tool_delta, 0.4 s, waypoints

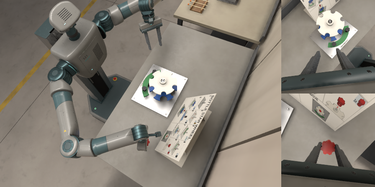R -101 1088 160, 0 100 -1, -7 -1 -100, 50. L -16 925 736, 14 92 -36, -94 1 -35, 62. Base. Camera 1204, -11 91 40, 99 12 0

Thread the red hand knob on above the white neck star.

R517431480501500441490 L500500500 B500500500
